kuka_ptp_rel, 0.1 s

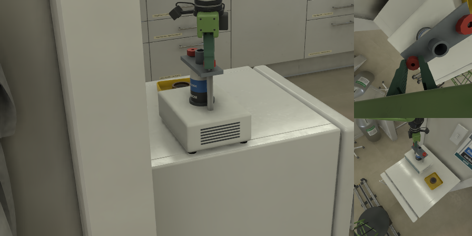R joints 2 46 76 0 58 -144, 1004 -39 195, 0 0 -100, -61 -79 0, 27. Torso joints 664. Base. Camera 1713 962 627, -47 -78 -42, -84 54 -4

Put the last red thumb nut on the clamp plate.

PTP_REL {A1 -0.01, A2 0.04, A3 -0.08, A4 -0.08, A5 0.16, A6 8.97}
GRIP(17.8)
